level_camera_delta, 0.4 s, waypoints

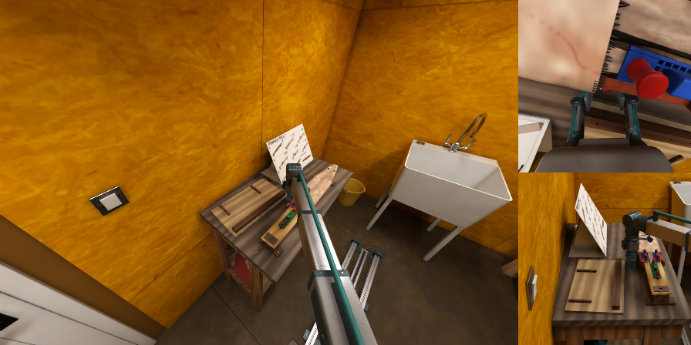R 179 772 714, 0 100 0, -40 0 -92, 39. Base. Camera 788, 0 62 79, 100 0 0

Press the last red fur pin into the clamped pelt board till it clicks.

R500490500500500500496
